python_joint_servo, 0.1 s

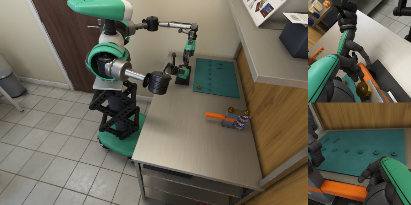R joints 92 31 -110 108 -163 46 -33, 525 68 89, 18 70 -69, 97 -25 -1, 27, tips 15 17 124, 15 76 126, 6 43 74, -10 40 66, -21 39 58. L joints 93 36 -86 62 125 -89 -87, 548 162 163, 0 -2 -100, 38 93 -2, 44, tips 15 -17 124, 24 -76 125, 6 -77 125, -10 -40 65, -22 -39 59. Torso joints 262. Base. Camera 261 -956 815, 2 70 -71, 100 -4 -1
right.servo_j([1.598, 0.545, -1.923, 1.888, -2.846, 0.810, -0.583])
right.gripper.move(0.027)
right.move_thumb(0.015, 0.017, 0.124)
right.move_index(0.015, 0.076, 0.126)
right.move_middle(0.006, 0.043, 0.074)
right.move_ring(-0.010, 0.040, 0.066)
right.move_little(-0.021, 0.039, 0.058)
left.servo_j([1.629, 0.636, -1.500, 1.082, 2.177, -1.548, -1.519])
left.gripper.move(0.044)
left.move_thumb(0.015, -0.017, 0.124)
left.move_index(0.024, -0.076, 0.125)
left.move_middle(0.006, -0.077, 0.125)
left.move_ring(-0.010, -0.040, 0.065)
left.move_little(-0.022, -0.039, 0.059)
torso.move(0.262)
base.move(0.000, 0.000, 0.000)

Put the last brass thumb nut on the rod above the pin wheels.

right.servo_j([1.600, 0.548, -1.923, 1.892, -2.846, 0.810, -0.584])
right.move_little(-0.021, 0.039, 0.059)
left.servo_j([1.631, 0.635, -1.499, 1.081, 2.178, -1.550, -1.517])
left.gripper.move(0.045)
left.move_ring(-0.010, -0.040, 0.066)
left.move_little(-0.022, -0.039, 0.060)
